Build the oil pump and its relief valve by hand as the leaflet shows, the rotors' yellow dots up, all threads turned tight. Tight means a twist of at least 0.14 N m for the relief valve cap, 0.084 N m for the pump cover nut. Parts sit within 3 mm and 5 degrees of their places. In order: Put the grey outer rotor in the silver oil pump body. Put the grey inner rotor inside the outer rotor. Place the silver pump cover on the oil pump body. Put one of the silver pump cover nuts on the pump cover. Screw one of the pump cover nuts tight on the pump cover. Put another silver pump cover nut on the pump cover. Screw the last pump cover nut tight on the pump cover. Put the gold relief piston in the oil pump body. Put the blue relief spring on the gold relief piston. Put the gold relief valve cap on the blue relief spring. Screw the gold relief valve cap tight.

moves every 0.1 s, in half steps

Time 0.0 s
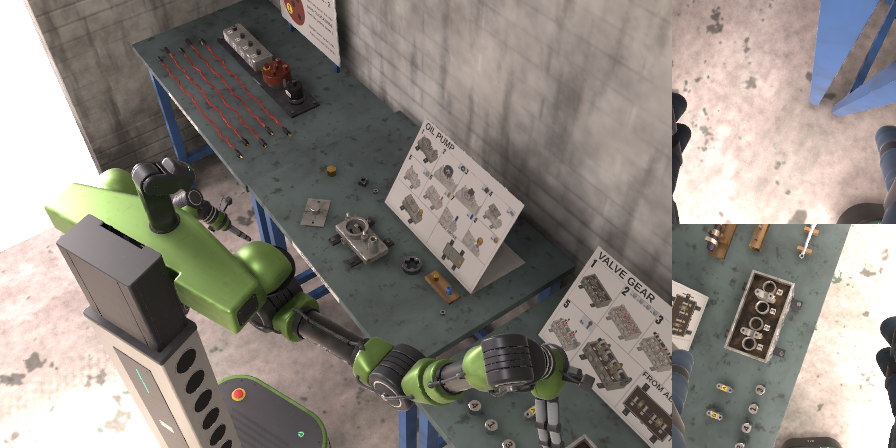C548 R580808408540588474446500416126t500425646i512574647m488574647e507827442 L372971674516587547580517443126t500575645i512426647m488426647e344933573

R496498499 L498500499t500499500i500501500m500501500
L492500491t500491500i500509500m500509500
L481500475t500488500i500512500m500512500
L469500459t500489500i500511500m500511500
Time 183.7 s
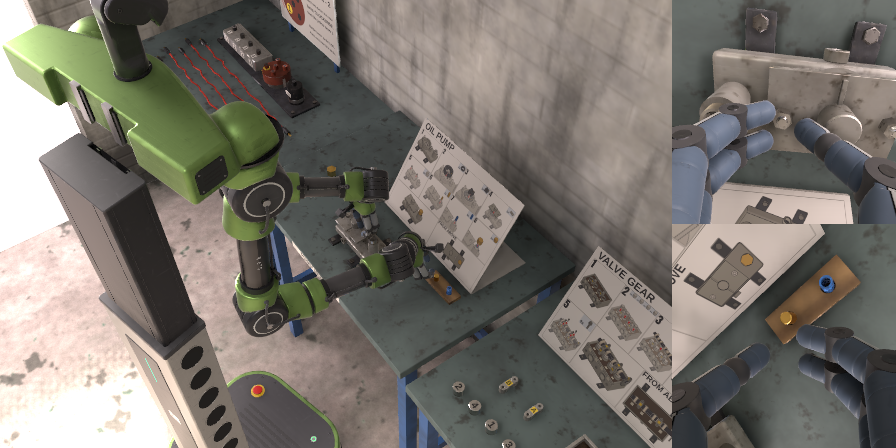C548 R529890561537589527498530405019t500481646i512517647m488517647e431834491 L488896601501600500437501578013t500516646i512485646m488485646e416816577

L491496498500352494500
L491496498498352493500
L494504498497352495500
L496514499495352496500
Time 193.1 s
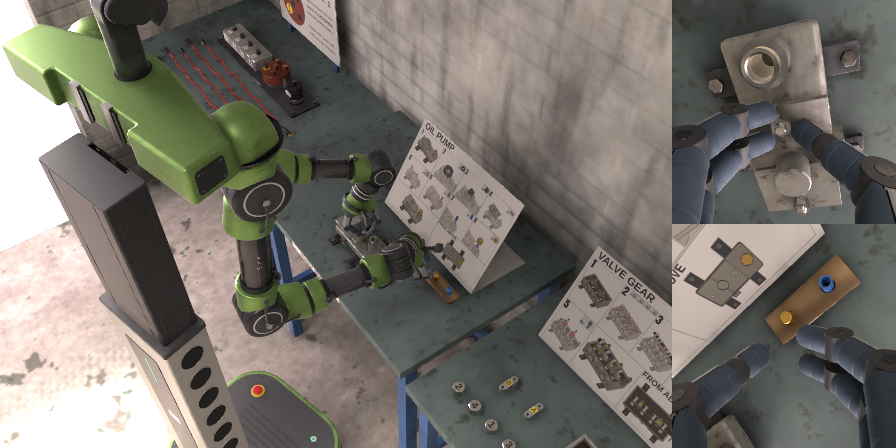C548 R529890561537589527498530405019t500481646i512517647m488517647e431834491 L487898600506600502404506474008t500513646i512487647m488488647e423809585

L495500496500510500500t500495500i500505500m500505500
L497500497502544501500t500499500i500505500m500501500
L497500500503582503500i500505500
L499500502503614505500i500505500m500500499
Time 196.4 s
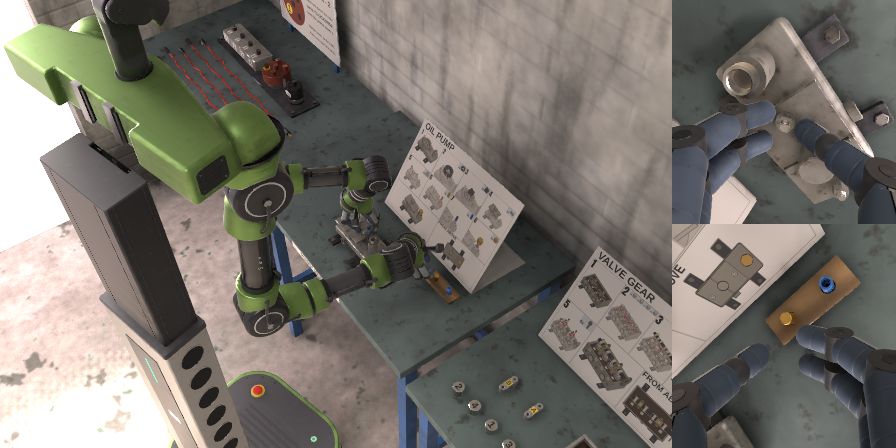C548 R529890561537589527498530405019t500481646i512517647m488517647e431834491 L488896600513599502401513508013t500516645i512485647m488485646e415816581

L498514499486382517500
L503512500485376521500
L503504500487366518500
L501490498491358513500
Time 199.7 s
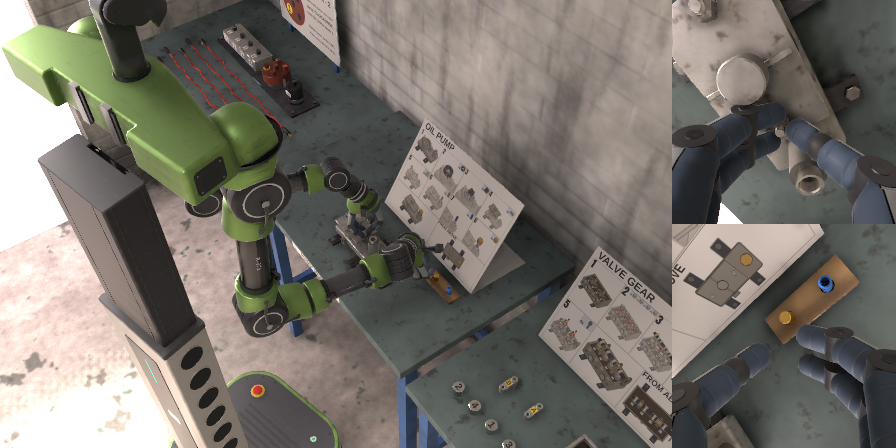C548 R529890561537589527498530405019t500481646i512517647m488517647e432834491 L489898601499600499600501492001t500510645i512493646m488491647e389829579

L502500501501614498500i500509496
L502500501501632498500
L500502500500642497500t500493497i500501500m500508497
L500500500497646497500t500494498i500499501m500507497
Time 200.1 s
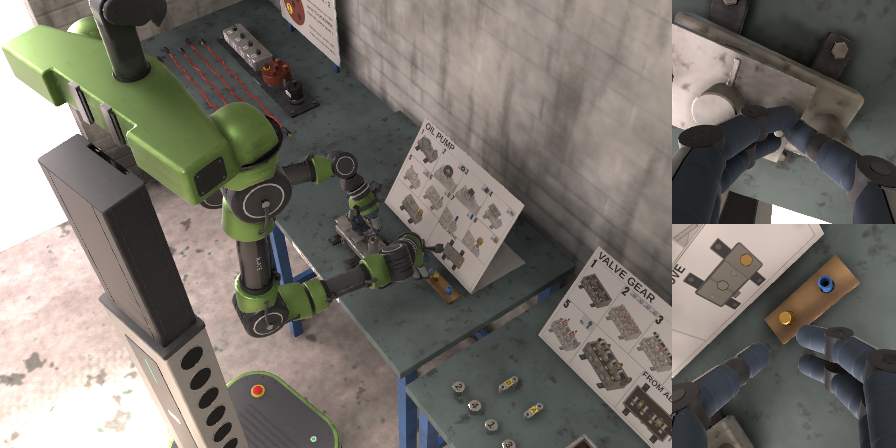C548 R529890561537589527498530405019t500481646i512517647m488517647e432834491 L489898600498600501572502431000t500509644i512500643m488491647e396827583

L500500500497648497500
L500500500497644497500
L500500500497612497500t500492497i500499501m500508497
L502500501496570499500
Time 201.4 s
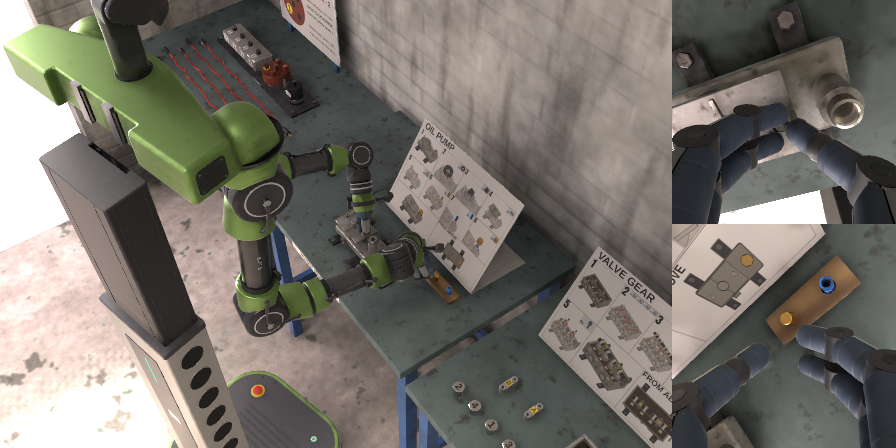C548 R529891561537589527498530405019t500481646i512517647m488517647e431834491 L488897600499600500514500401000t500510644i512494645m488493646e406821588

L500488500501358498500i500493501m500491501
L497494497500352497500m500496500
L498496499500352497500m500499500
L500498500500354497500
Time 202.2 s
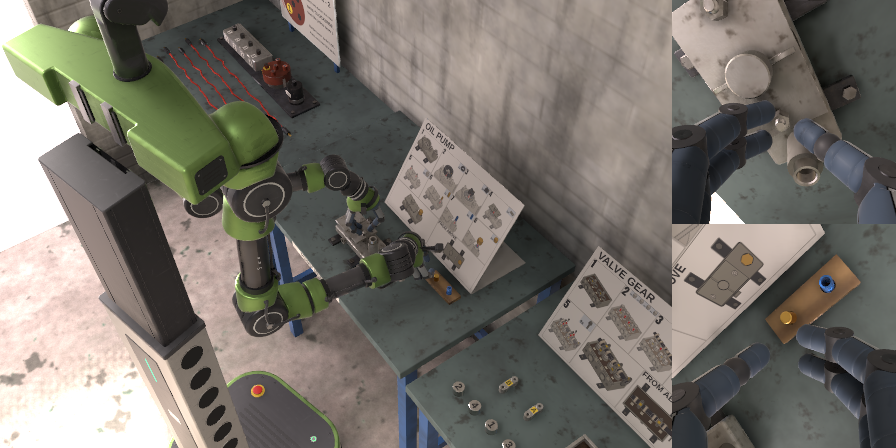C548 R529890561537589527498530405019t500481646i512517647m488517647e431834491 L489896601499600500600501501013t500516645i512485647m488485646e389830578

hold
hold
hold
hold
Lt500495500i500505500m500504500
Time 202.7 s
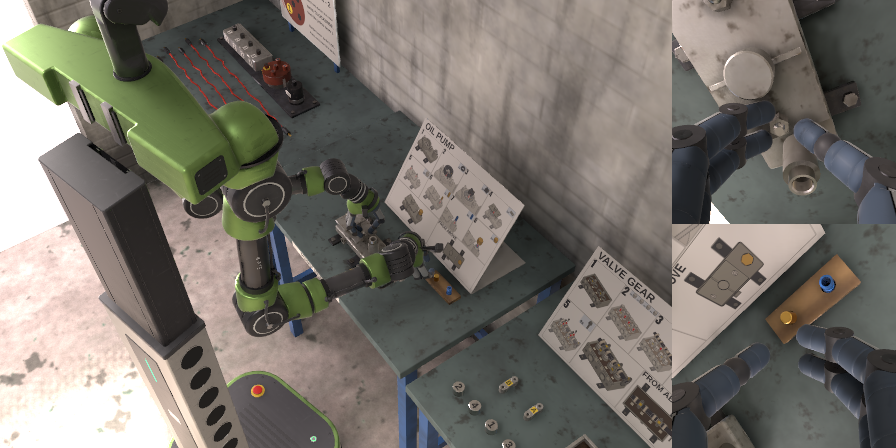C548 R529890561537589527498530405019t500481646i512517647m488517647e431834491 L489898600500600500600500508013t500516645i512485647m488485646e388830578

L497500500500502500500
Li500506500m500505500
L497498500500510500500t500495500i500506500m500505500
L498498499500540500500t500500501i500506500m500505500
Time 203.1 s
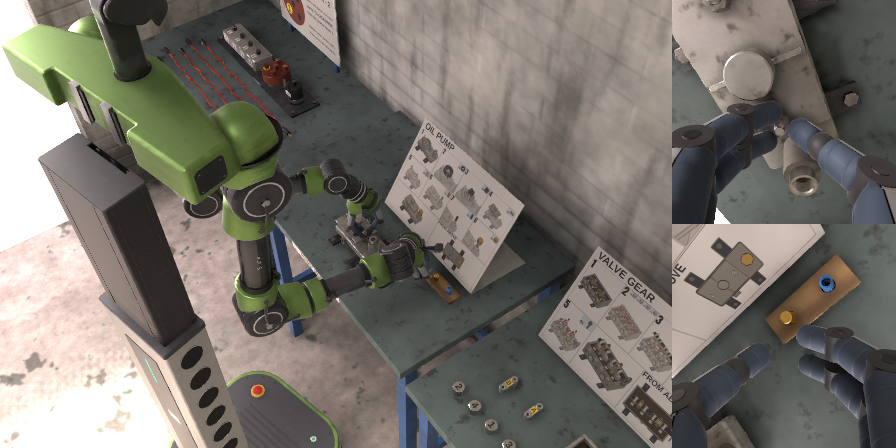C548 R529890561537589527498530405019t500481646i512517647m488517647e431834491 L489898600500600500600500507005t500511646i512490647m488489647e388830578

L497498497500576500500t500501500i500501499m500505500
L497500497500604500500i500500499m500506500
L498500496500618500500t500494498i500505498m500502499
L500500500500622497500t500490496i500508497m500501498
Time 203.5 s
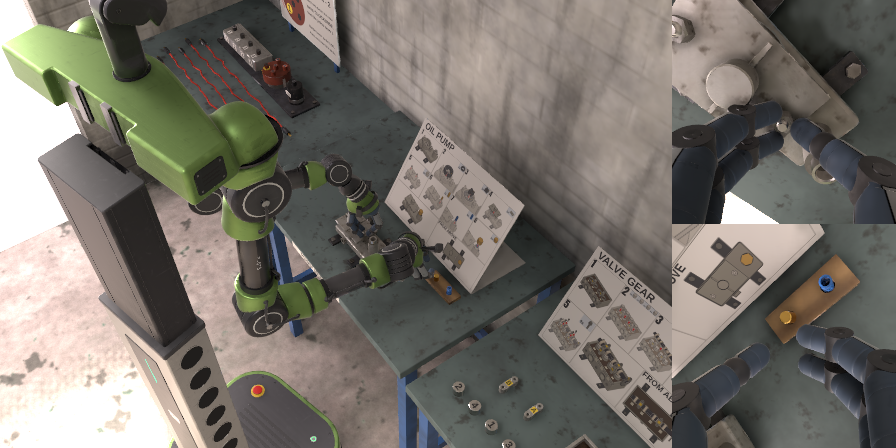C548 R529890561537589527498530405019t500481646i512517647m488517647e431834491 L488898600498600501593502463004t500513646i512490647m488494647e391828581

L500502503497620497500t500488496i500511497m500504497
L500504500496590499500t500494498i500506498m500502499
L497502500
hold
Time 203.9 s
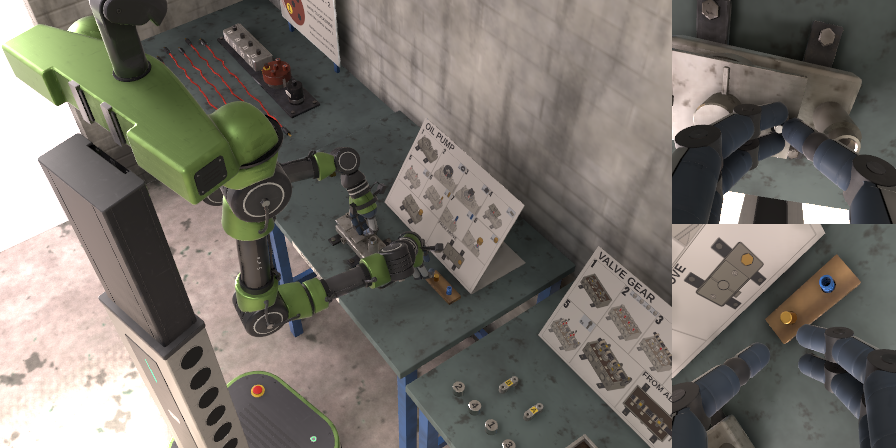C548 R529890561537589527498530405019t500481646i512517647m488517647e432834491 L489897600500600500562501421000t500508645i512494647m488494645e398825585

L497504500498508499500i500505498
hold
hold
hold
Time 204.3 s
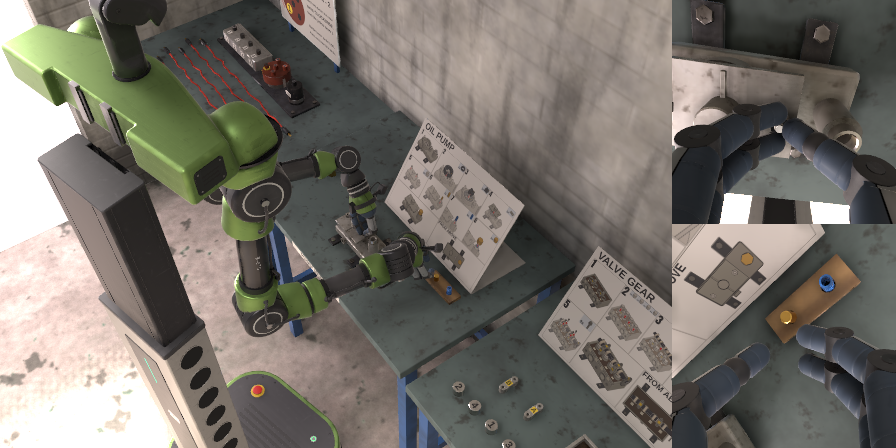C548 R529890561537589527498530405019t500481646i512517647m488517647e431834491 L489897600500600500559500419000t500508645i512494647m488494646e399825585

L497496500500498500500t500497499i500504499m500501500
L497488500502490501500t500499500i500501500m500501500
L499484502502458501500t500501500i500499500m500499500
L499484502502424501500t500502500i500497500m500498500
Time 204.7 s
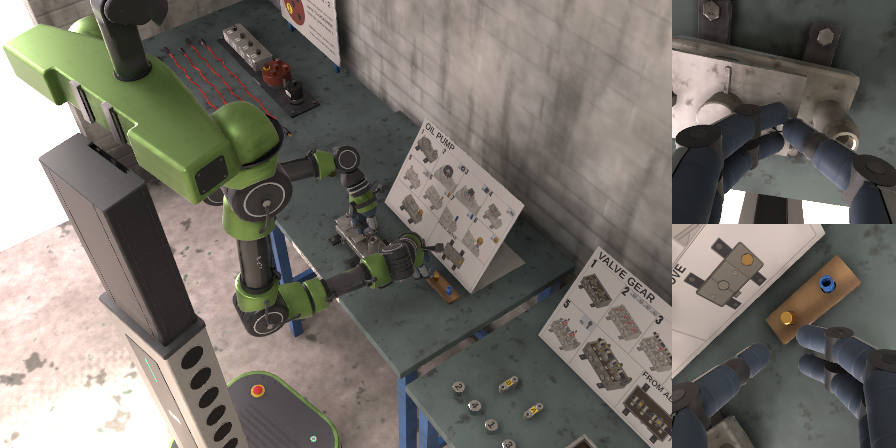C548 R529891561537589527498530405019t500481646i512517647m488517647e431834491 L489896600499600500567501426000t500508645i512494647m488493646e398826584

L499488502501396498500t500504500i500495500m500497500
L497494500501382498500t500507500i500492500m500493500
L497496500500378497500
L502498501500382497500m500495500
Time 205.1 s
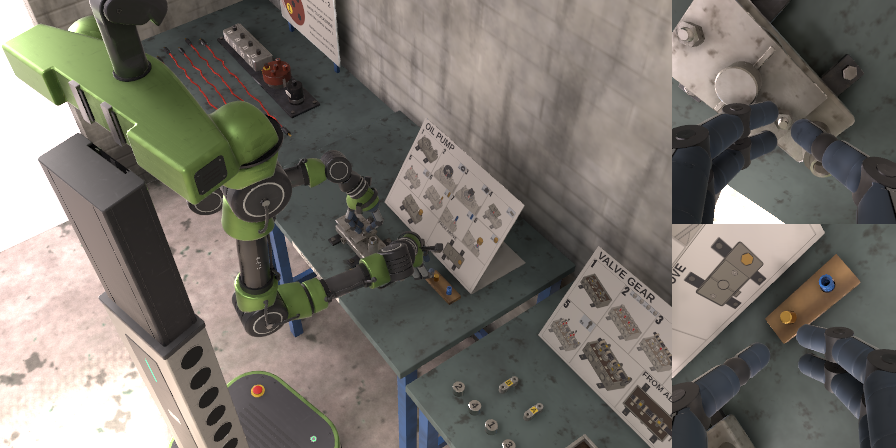C548 R529890561537589527498530405019t500481646i512517647m488517647e431834491 L488895601498600500598502479010t500514645i512487646m488488646e390829580

L503508500500414497500
L503516500500450497500t500501501m500498501
L500518497500478497500
hold
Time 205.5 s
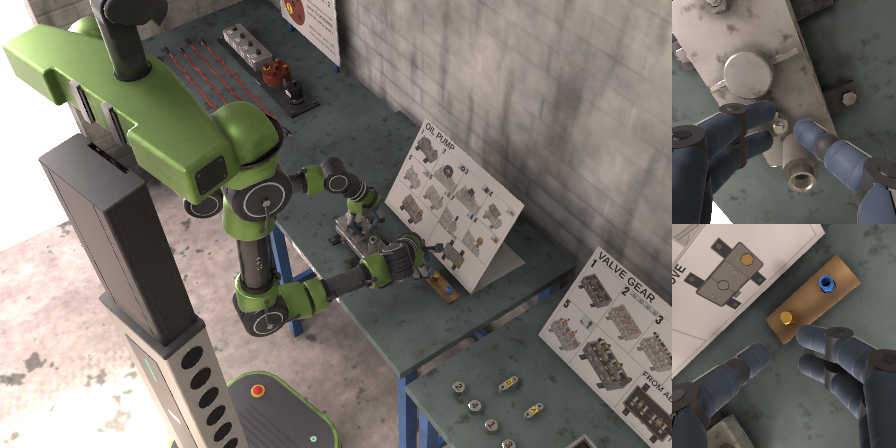C548 R529890561537589527498530405019t500481646i512517647m488517647e431834491 L489898601500600500600500508013t500516646i512485647m488485647e389830578

L496504499
hold
hold
hold
L498504499t500495500i500505500m500506500
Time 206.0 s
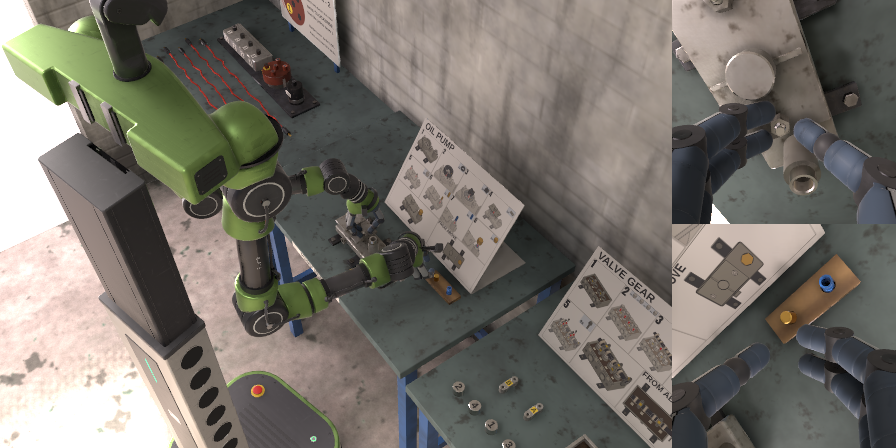C548 R529890561537589527498530405019t500481646i512517647m488517647e431834491 L489898601500600500600500509013t500516646i512485647m488485647e388830578

L497506500500502500500
L497506500t500494500i500505500m500506500
L497504500500504500500t500494500i500505500m500506500
Lt500499500i500505500m500507500
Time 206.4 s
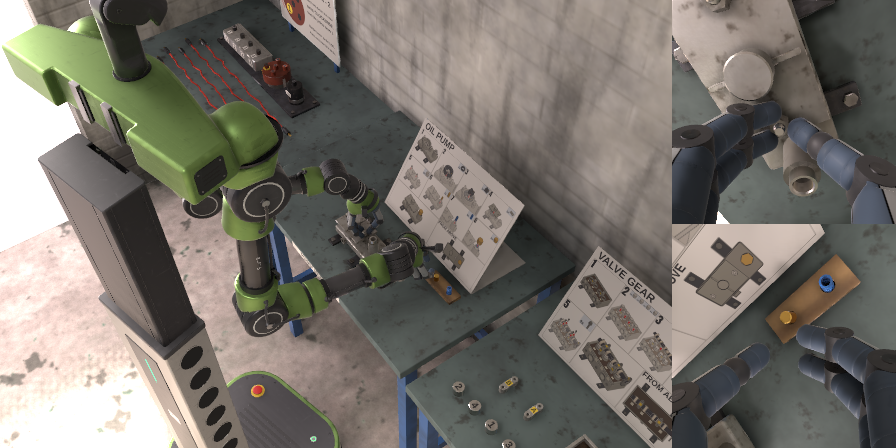C548 R529890561537589527498530405019t500481646i512517647m488517647e431834491 L489898600500600500600500508004t500511646i512490647m488489648e388830578

L497506500500504500500t500496498i500503499m500504498
L497506500500508500500t500489494i500508496m500509495
L497506500500518500500t500482490i500512493m500513493
L496504499502552501500t500481490i500514493m500514493
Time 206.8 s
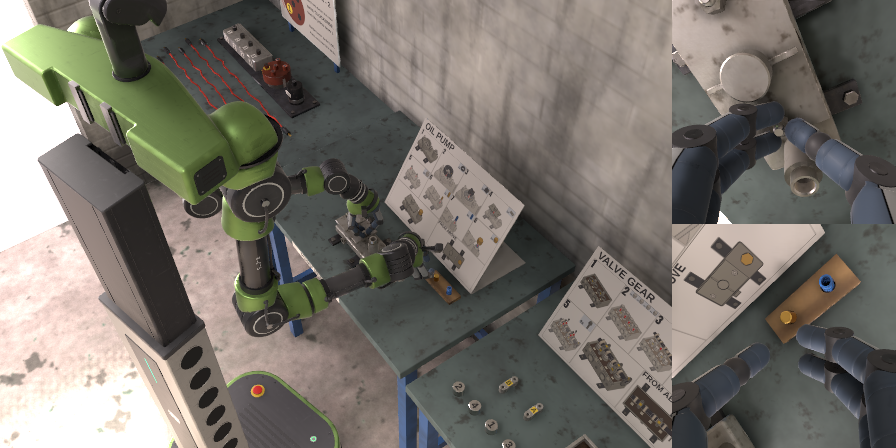C548 R529890561537589527498530405019t500481646i512517647m488517647e431834491 L489899601500600500600500503000t500509645i512492646m488492646e389830578

L494504498502586501500
L494502498500616500500m500514494
L494504498500632500500m500511495
L490506499498640499500t500488494i500504498m500505497
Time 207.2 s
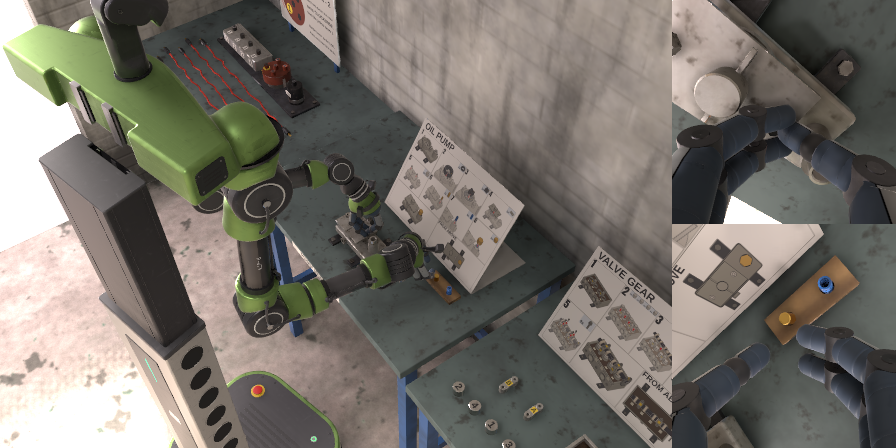C548 R529890560537589527498530405019t500481646i512517647m488517647e431834491 L490898600499600501589501454000t500504642i512499643m488501643e393828581

L489506501498642499500t500493498i500501500m500499500
L489506501497642500500t500497500i500498501m500496502
L489506501497638500500t500500501i500496502m500492504
L490504502496604502500
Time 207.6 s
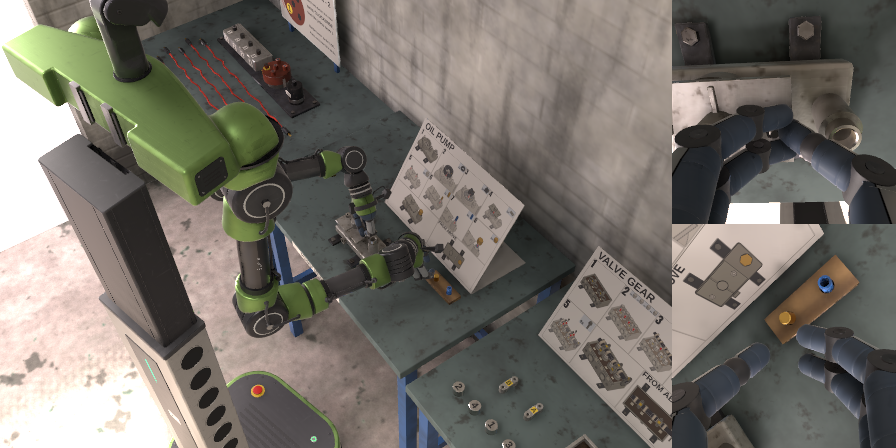C548 R529890561537589527498530405019t500481646i512517647m488517647e431834491 L489898599500600502542501409000t500505643i512497644m488504641e404822587

L489504504496564502500
hold
hold
hold
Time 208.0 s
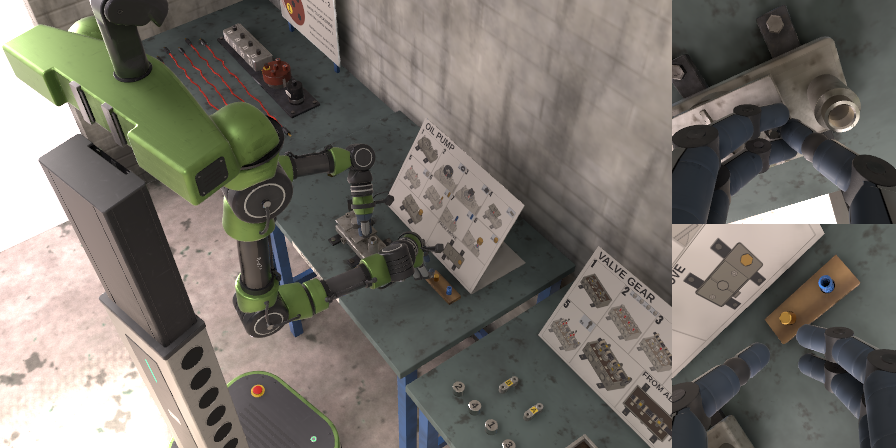C548 R529890561537589527498530405019t500481646i512517647m488517647e431834491 L489898599500600500507500400000t500506644i512495645m488504641e409819589

hold
L492492506502498501500
L492480506502490501500t500501500i500498500m500489504
L494478508502458501500t500505501i500494501m500485505
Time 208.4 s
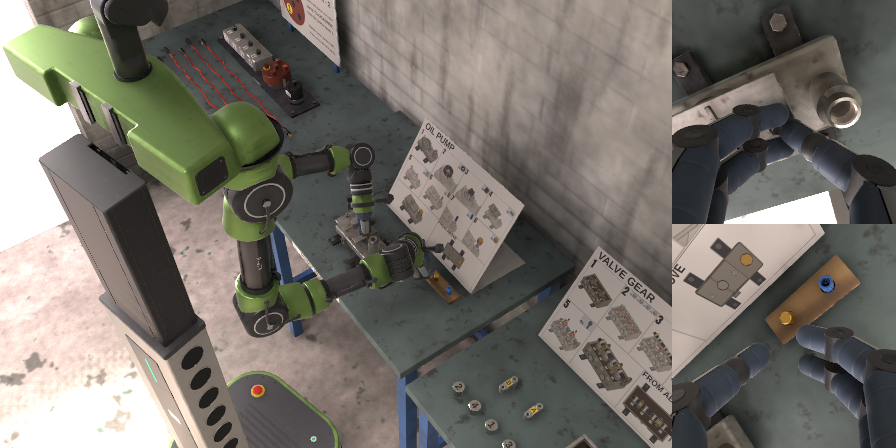C548 R529890561537589527498530405019t500481646i512517647m488517647e431834491 L489897599500600500508500400000t500506644i512494645m488501642e409819588

L496482505500424500500t500509502i500491502m500484505
L499488502500396500500t500509502
L498492499500388497500i500495501m500494501
L500494497500414497500
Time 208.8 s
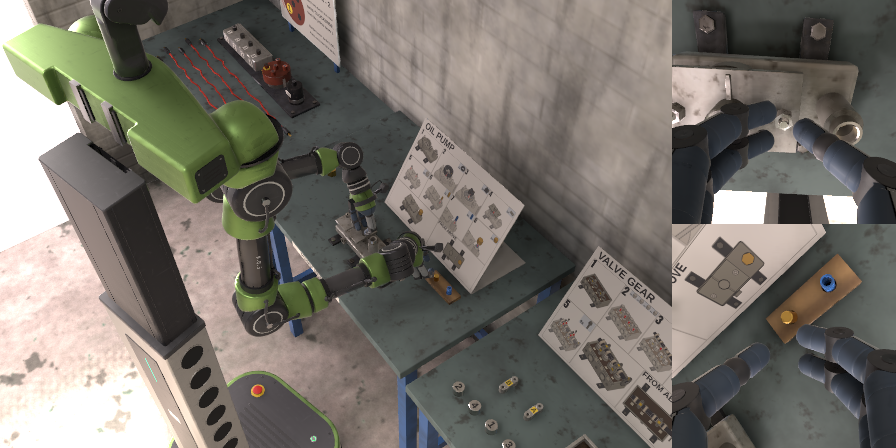C548 R529890561537589527498530405019t500481646i512517647m488517647e431834491 L488895600499600500557501418012t500516646i512486647m488486647e400824586

Lt500501500
hold
L498500499500492500500
hold
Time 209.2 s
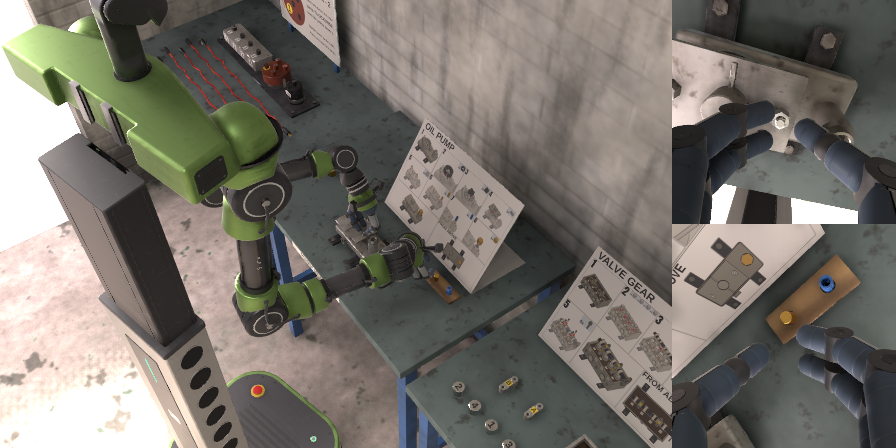C548 R529890561537589527498530405019t500481646i512517647m488517647e431834491 L489895600500600500569500428014t500516646i512485647m488485647e396826584

hold
hold
L497498497500498500500
L498498499500492500500
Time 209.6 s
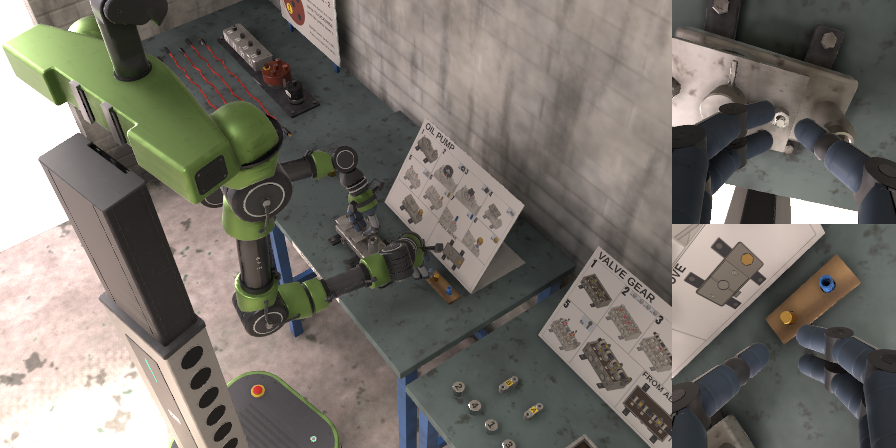C548 R529890561537589527498530405019t500481646i512517647m488517647e431834491 L489895600500600500570500428014t500516646i512485647m488485647e396826584

L500498500500464500500
L500498500500434500500
L499498502501410498500
L499498502501400498500
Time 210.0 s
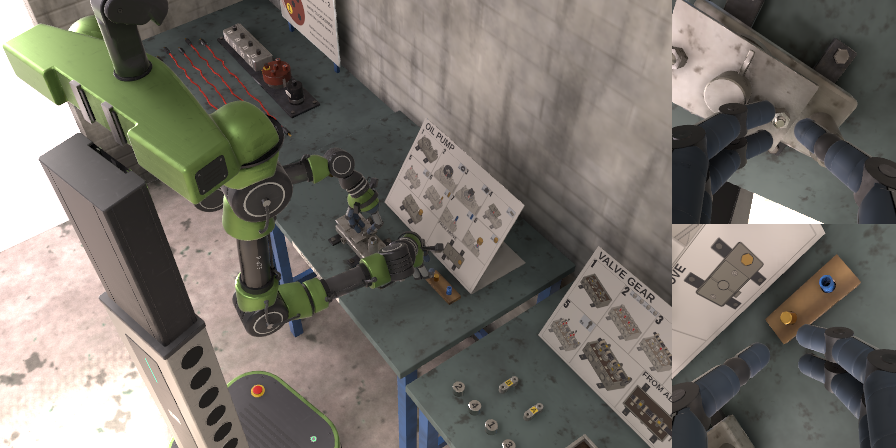C548 R529890561537589527498530405019t500481646i512517647m488517647e431834491 L489895600499600500590501455014t500516646i512485647m488485647e393828582

L499498502500396497500
L500500500500398497500
L501508498500424497500
L501518498
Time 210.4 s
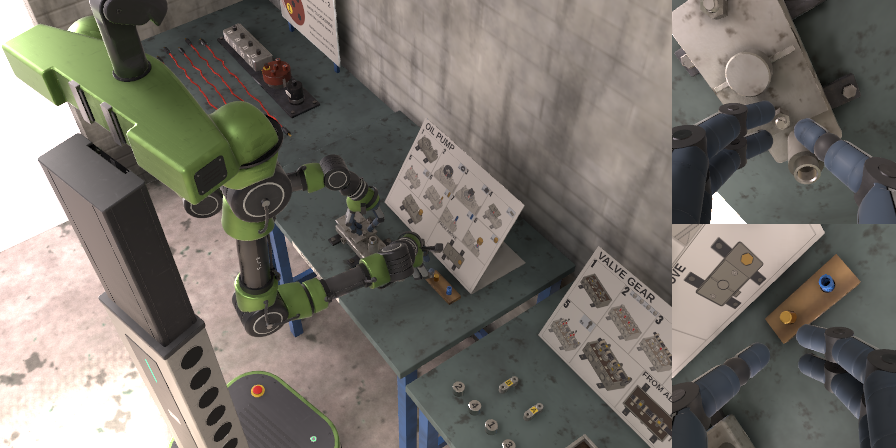C548 R529890561537589527498530405019t500481646i512517647m488517647e431834491 L489896600499600500600501503014t500516646i512485647m488485647e389830578

L498516499
hold
L497504500
hold
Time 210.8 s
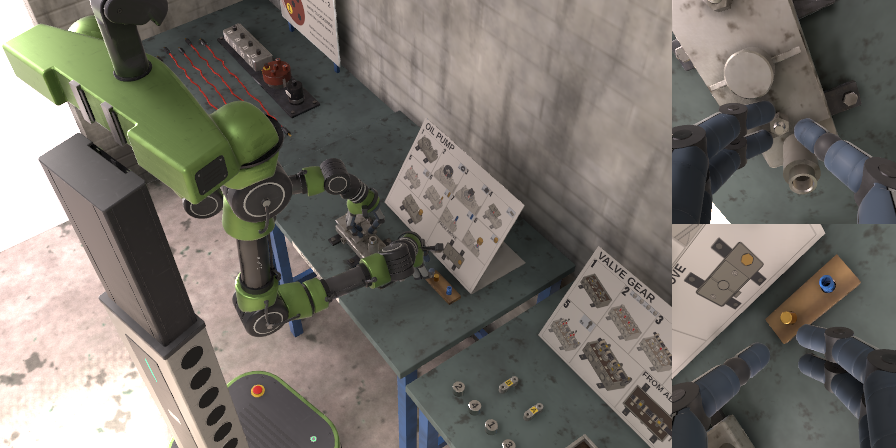C548 R529890561537589527498530405019t500481646i512517647m488517647e431834491 L489898600500600500600500508014t500516646i512485647m488485647e388830578

hold
L498498499
Lt500496500i500504500m500504500
L497500500t500495500i500505500m500505500
L497500500501502498500t500495500i500505500
Lt500495500i500506500m500505500
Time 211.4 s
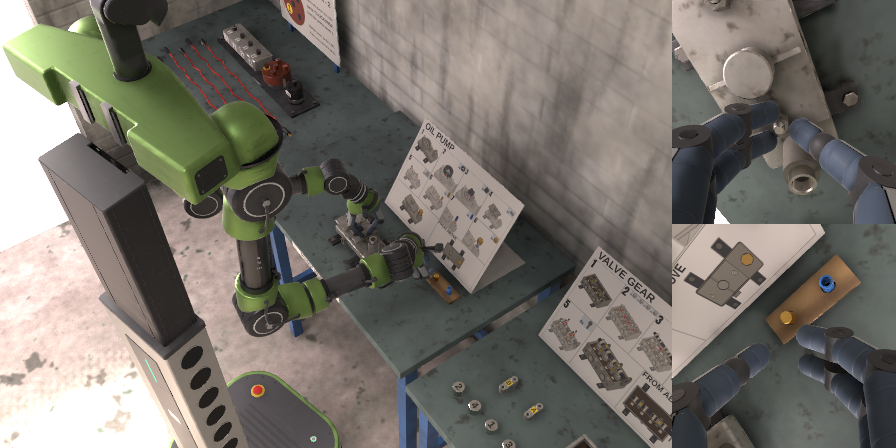C548 R529890561537589527498530405019t500481646i512517647m488517647e431834491 L489898600500600500600500508006t500512646i512489647m488489647e388830578

L499500502500504500500t500495500i500506500m500505500
L498500506t500500499i500500499m500505500
L498500509500504500500t500498499i500503499m500502499
L498500509500508500500t500493497i500506497m500505497
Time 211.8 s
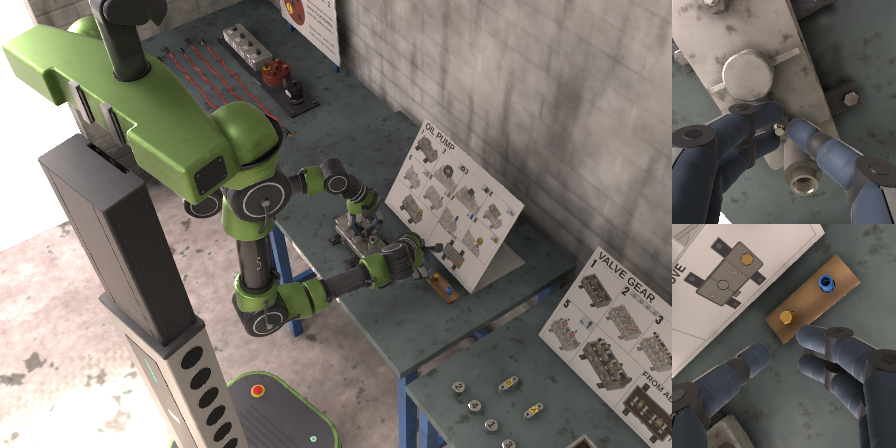C548 R529890561537589527498530405019t500481646i512517647m488517647e431834491 L489898601500600500600500506003t500511646i512490647m488491648e389830578

L499500507501518498500t500487494i500510496m500509495
L499500504500552500500t500485493i500511495m500512494
L499500504500586500500i500510496m500512495
L497502503500616500500t500493497i500504499m500509497
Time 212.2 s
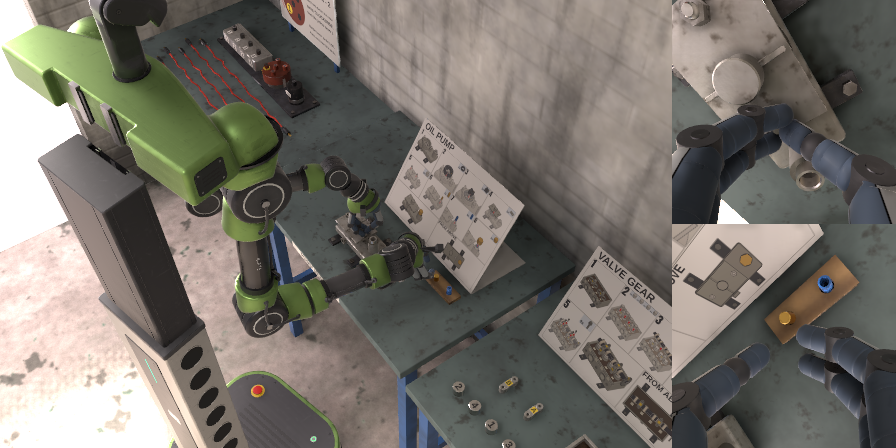C548 R529890560537589527498530405019t500481646i512517647m488517647e432834491 L489898600499600500599501485000t500505643i512498644m488492646e390829580

L500504503501632498500t500496499i500501500m500506498
L502504501500640497500t500496499i500503499
L502506501500644497500t500495498m500504498
L503506503498644499500
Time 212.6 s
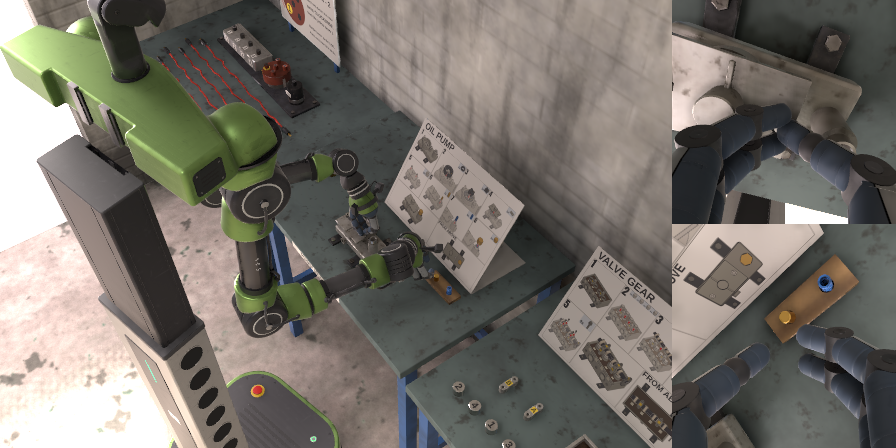C548 R529890561537589527498530405019t500481646i512517647m488517647e432834491 L489898600499600501565501424000t500504643i512496645m488496645e398825584

L502506501498640499500t500494497i500505498m500505497
L503504503498606499500
L504504501498566499500t500492497i500507498m500506497
L506504502
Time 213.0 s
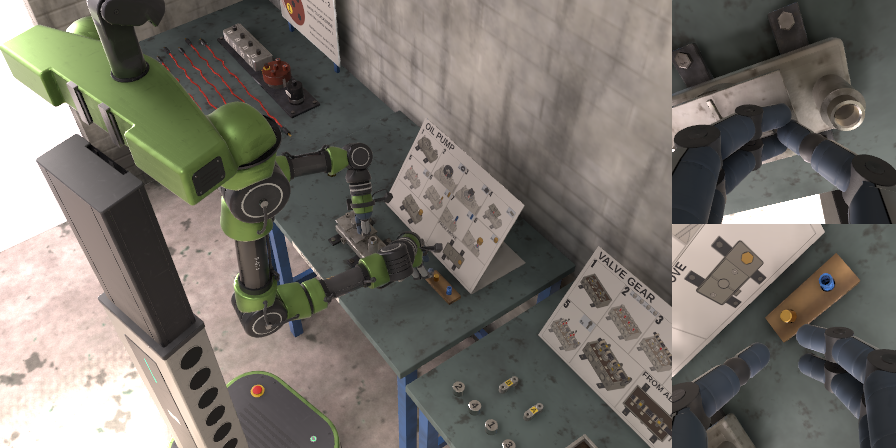C548 R529890561537589527498530405019t500481646i512517647m488517647e432834491 L488898599500600500512500401000t500504642i512496644m488496645e408819588

hold
hold
hold
L503496503500504500500
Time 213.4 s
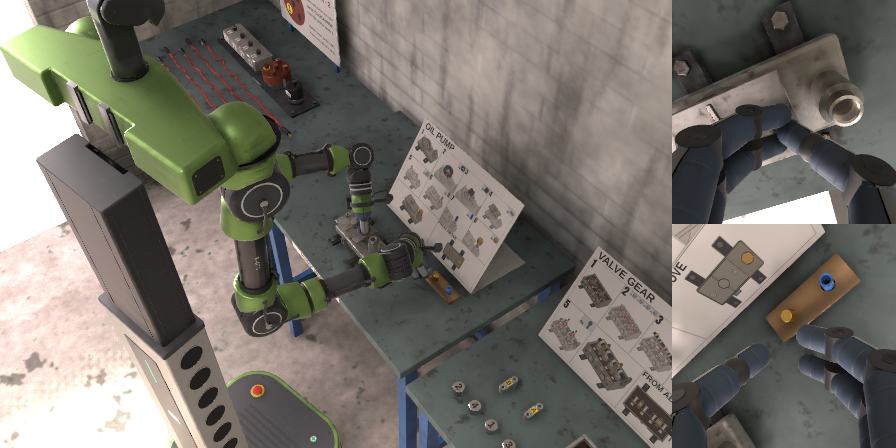C548 R529890561537589527498530405019t500481646i512517647m488517647e432834491 L488897599500600500508500400000t500504643i512496645m488496645e409819589

L499488502500496500500t500496498i500503499m500502498
L499484502500464500500t500505501i500496501m500495500
L500482503501428498500t500511503i500490502m500490501
L500480503501400498500t500512503i500488502m500488501
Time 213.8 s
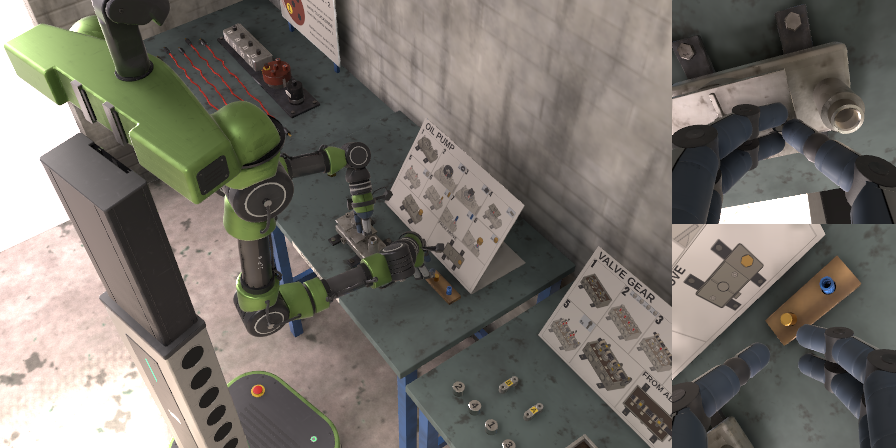C548 R530891561536589527498530405019t500481646i512517647m488517647e432834491 L489896600500600500530500404001t500510644i512491646m488492645e405821587

L502484501501390498500t500509502m500488501
L498494499498416499500m500494501
L498498499498450499500i500499500m500499500
hold
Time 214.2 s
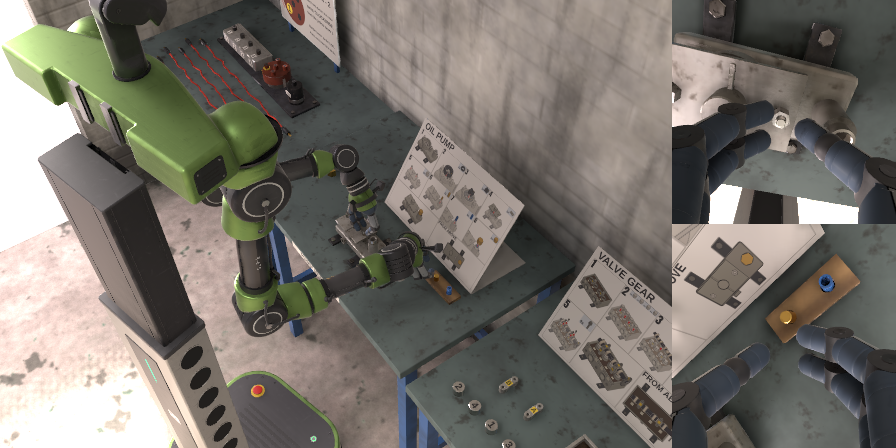C548 R529890561537589527498530405019t500481646i512517647m488517647e431834491 L489895600500600500567500426015t500516645i512485647m488484647e397826584

hold
hold
hold
L497498497500498500500
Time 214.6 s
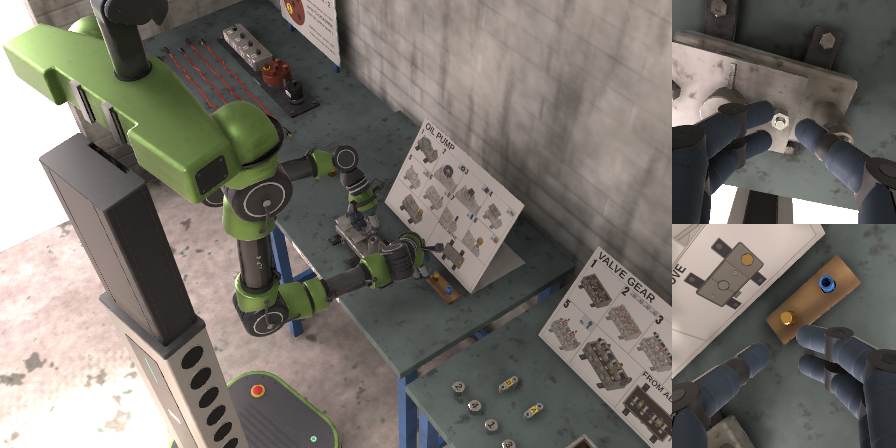C548 R529890561537589527498530405019t500481646i512517647m488517647e431834491 L489895600500600500568500427015t500516645i512485647m488485646e396826584

L500498497500492500500
L500500497500464500500
L500500500500434500500
L499500502501408498500
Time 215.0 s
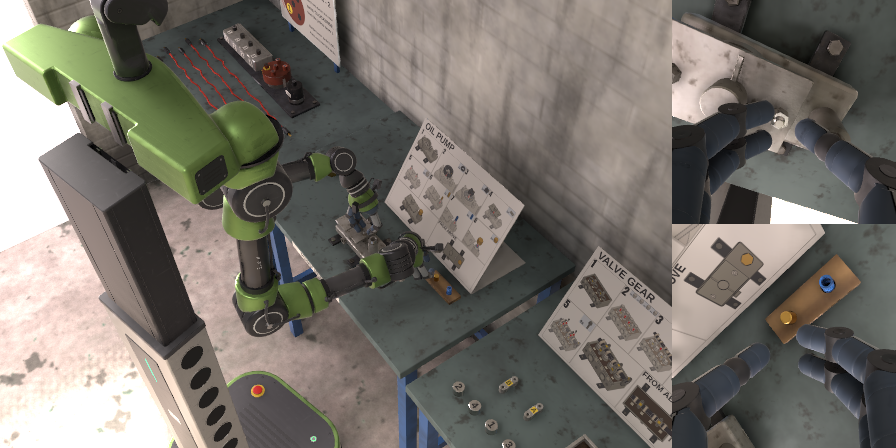C548 R529890561537589527498530405019t500481646i512517647m488517647e431834491 L489895600499600500582501443015t500516645i512485647m488485646e395827583

L499498502501396498500
L497498500500392497500
L500498500500398497500
L501506498500424497500
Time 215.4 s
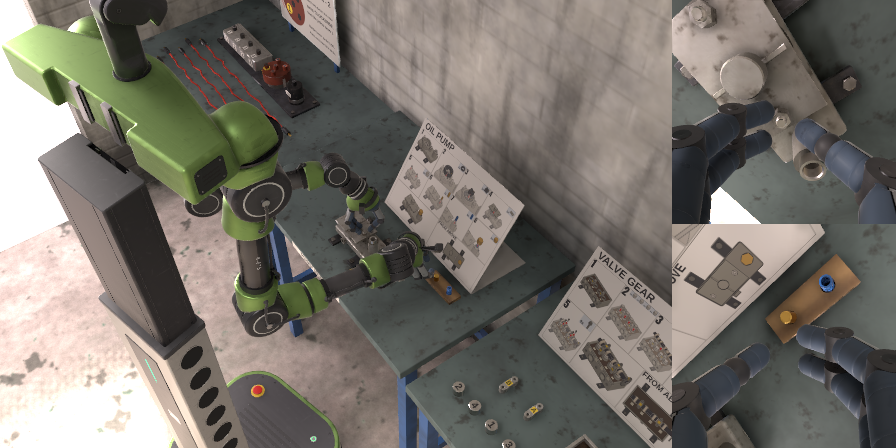C548 R529890561537589527498530405019t500481646i512517647m488517647e431834491 L489895600499600500599501489014t500516645i512485647m488485646e389829579

L501516498
L500518500
hold
hold
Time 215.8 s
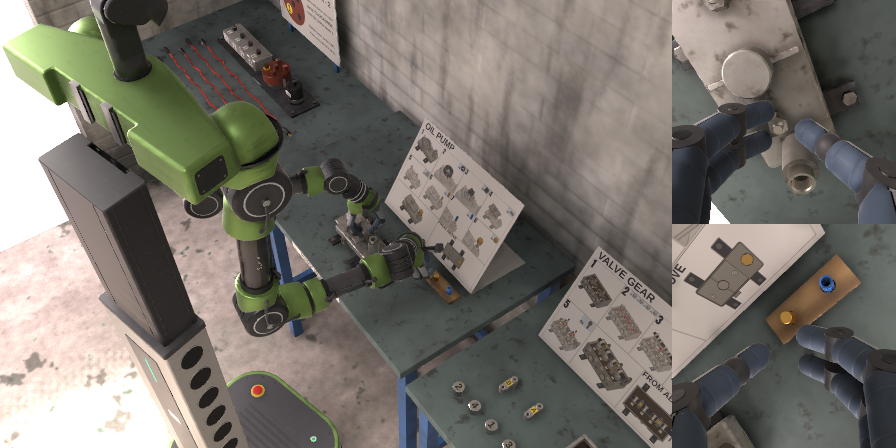C548 R529890561537589527498530405019t500481646i512517647m488517647e431834491 L489898600500600500600500508014t500516645i512485647m488485646e389830578

hold
L497498497
hold
Lt500496500i500505500m500504500
L497500500t500495500m500505500
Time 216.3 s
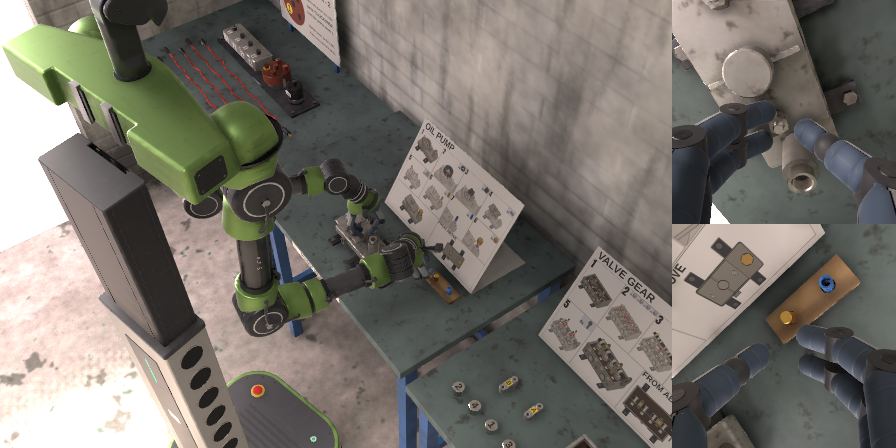C548 R529890561537589527498530405019t500481646i512517647m488517647e431834491 L489898600500600500600500508011t500515646i512487647m488486646e389830578

L496502502t500495500i500505500
L496502502500502500500t500495500i500501500m500505500
Lt500495500m500505500
L496500505501504498500t500500499m500505500
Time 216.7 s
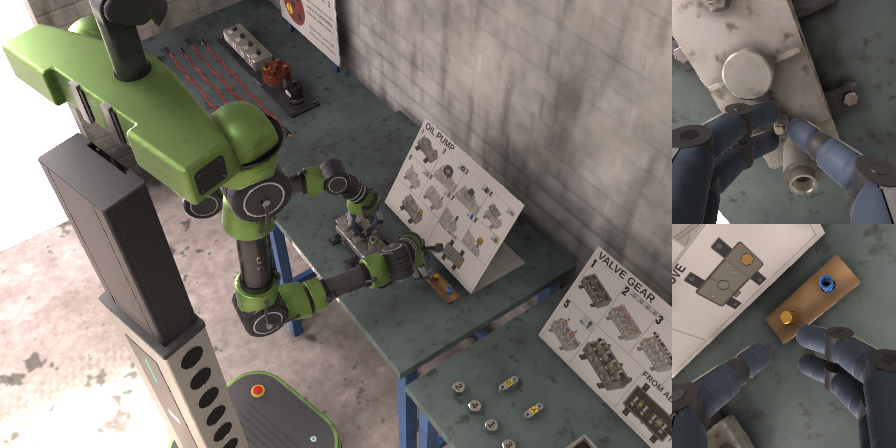C548 R529890561537589527498530405019t500481646i512517647m488517647e431834491 L489898600500600500600500507004t500511646i512488647m488490647e389830578

L496500507501504498500m500506500
L496500507500508500500t500495498i500504498m500503498
L499500507500518500500t500489496i500508497m500507496
L500500506500550500500t500484494i500511496m500510495
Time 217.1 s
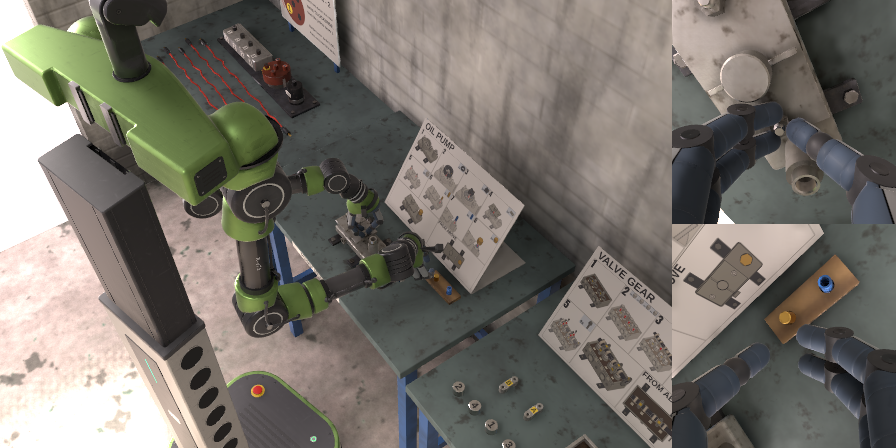C548 R529890561537589527498530405019t500481646i512517647m488517647e431834491 L489898601500600500600500501001t500510645i512491646m488491647e389830578

L499500504500584500500i500510496m500511494
L499500502500610500500m500511496
L497504503501622498500t500493497i500503499m500506498
L499504502500628497500
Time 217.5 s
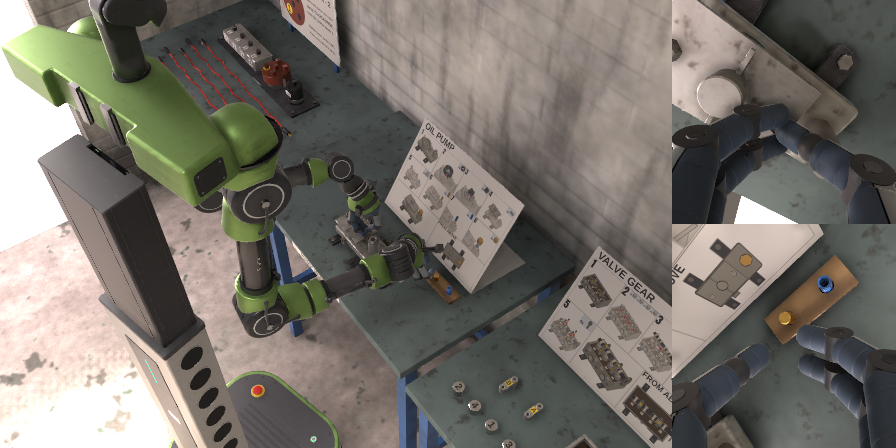C548 R529890560537589527498530405019t500481646i512517647m488517647e432834491 L489898600499600501586501449000t500503642i512495644m488497645e393828581

L500504503500630497500t500494498m500504498
L502504501498634499500
L502504501498630499500t500492496i500505498m500505497
L503504503497598500500
